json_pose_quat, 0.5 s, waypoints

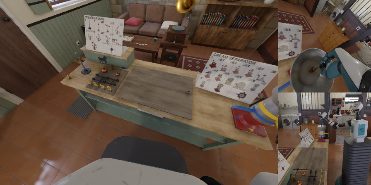R 445 -708 374, 0 0 -100, 34 -94 0, 13, tips 14 30 124, 25 58 126, 6 58 125, -10 43 56, -22 42 51. Base. Camera 84 6 677, 59 11 -80, 17 -99 -1
{"arm": {"position": [0.445, -0.708, 0.374], "rotation": [0.000, 0.985, 0.174, -0.001], "gripper": 0.013, "thumb": [0.014, 0.030, 0.124], "index": [0.025, 0.058, 0.126], "middle": [0.006, 0.058, 0.125], "ring": [-0.010, 0.043, 0.056], "little": [-0.022, 0.042, 0.051]}, "base": [0.000, 0.000, 0.000]}

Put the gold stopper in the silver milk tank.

{"arm": {"position": [0.445, -0.709, 0.360], "rotation": [0.000, 0.985, 0.174, 0.000], "gripper": 0.000, "thumb": [0.018, 0.048, 0.119], "index": [0.022, 0.046, 0.121], "middle": [0.005, 0.052, 0.122], "ring": [-0.010, 0.042, 0.057]}}
